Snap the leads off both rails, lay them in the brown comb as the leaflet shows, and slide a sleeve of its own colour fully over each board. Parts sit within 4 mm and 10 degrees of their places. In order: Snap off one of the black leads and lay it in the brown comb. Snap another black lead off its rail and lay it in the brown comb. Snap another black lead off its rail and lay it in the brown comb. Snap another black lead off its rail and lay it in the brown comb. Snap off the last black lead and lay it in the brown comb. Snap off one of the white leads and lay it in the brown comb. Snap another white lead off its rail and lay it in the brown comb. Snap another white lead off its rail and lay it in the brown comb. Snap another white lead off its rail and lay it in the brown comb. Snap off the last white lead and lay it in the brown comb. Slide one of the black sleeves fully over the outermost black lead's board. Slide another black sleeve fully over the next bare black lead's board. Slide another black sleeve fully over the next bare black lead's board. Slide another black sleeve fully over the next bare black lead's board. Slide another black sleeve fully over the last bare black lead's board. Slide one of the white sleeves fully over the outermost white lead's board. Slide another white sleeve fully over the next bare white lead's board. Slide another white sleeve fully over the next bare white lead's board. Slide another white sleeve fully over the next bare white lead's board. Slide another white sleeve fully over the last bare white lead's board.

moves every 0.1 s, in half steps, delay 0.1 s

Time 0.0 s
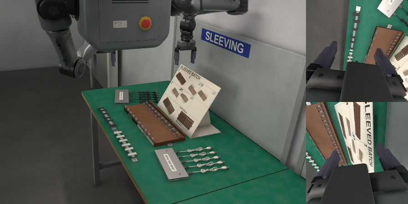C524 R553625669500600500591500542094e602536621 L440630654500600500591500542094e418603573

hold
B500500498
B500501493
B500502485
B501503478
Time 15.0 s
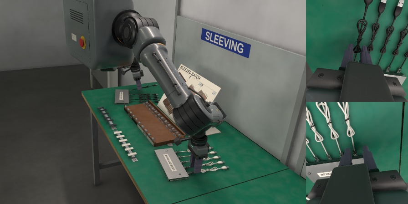C524 R556695517500600500529500404031e537597451 L487693737521598502510500400020e446623651

L491478436497484510500
L487482412496480514500
L485490395496478514500
L485496389494478515500
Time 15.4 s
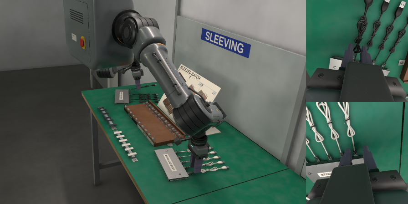C524 R556695517500600500529500404031e537597451 L485688721513599503524500403020e443631633

L485500389494480515500
L486500391496480512500
L485500389495482510500
L487498388497486510500
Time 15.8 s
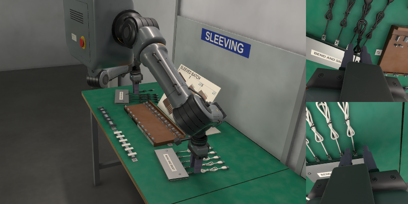C524 R556695517500600500529500404031e537597451 L482687696503600501539500408020e433636616

L488498392498492505500
L488498398
L491498418
L494500447
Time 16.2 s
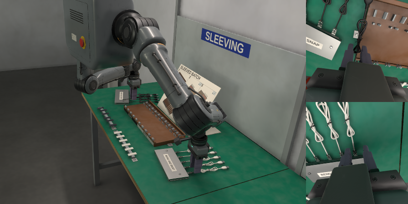C524 R556695517500600500529500404031e537597451 L479687673500600500543500410020e422635601

L498500475
hold
hold
hold
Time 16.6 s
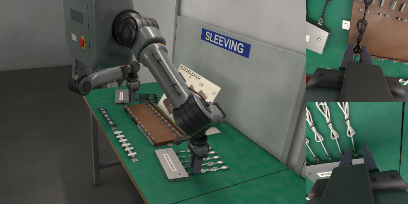C524 R556695517500600500529500404031e537597451 L479687668500600500543500410020e420635599

L498512501
L496526499501502502500
L496532499
L498530501
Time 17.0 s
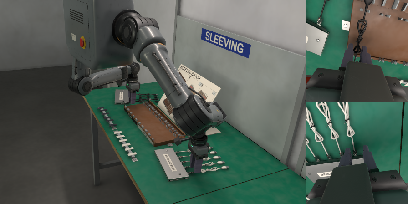C524 R556695517500600500529500404031e537597451 L478690668499600500543500409020e419635600

L500524500
L500518500500500500510
L497510499
hold
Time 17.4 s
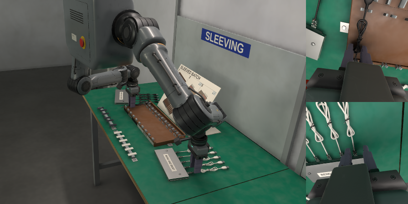C524 R556695517500600500529500404031e537597451 L478695668499600500542500409020e418635601

L500502500
hold
hold
hold
hold
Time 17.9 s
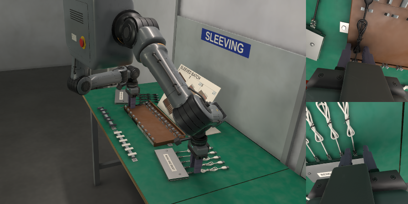C524 R556695517500600500529500404031e537597451 L478696668499600500542500409030e418635601

L501482502
L501468508
L502472537500506500500
L506480572500514500500
